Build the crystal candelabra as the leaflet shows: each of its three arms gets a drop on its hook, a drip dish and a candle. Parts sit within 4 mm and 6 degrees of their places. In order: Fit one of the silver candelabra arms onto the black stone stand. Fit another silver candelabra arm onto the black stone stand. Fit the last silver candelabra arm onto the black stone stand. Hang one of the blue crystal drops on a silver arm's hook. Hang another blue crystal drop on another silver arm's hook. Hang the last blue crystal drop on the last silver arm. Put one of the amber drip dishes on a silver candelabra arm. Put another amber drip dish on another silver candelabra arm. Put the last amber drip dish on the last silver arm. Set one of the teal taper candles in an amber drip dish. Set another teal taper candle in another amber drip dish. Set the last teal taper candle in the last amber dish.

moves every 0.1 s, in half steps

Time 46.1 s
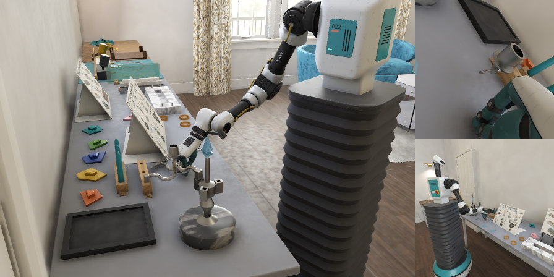C524 R479671556487599499434490426000t513543624i523548625m505551624r490543556l478541551e563602620

R529496501500480500500
R527496502500480498500t503511496i500498499m500496498
R517498503500486498500t501504499i500499500m500499500
Rt500499500i500501500m500501500
R502498498t500497500i500503501m500503500
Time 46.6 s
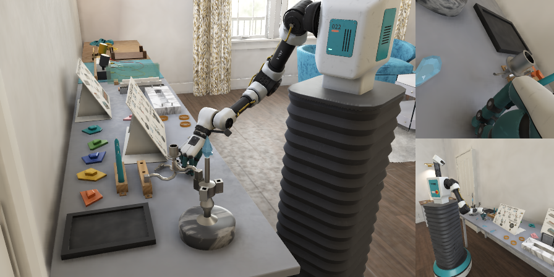C524 R484671557488599497444490418000t513542624i523549625m505552625r490543556l478541551e563600624

Rt500495500i500505501m500505500
Rt501488499i500517500m500512500r500498504l500500503
Rt502488500m500509501r500499504l500499503
Rt501493500i500512500m501506500r500498507l501498506
Rt501498500i501504499l500499503
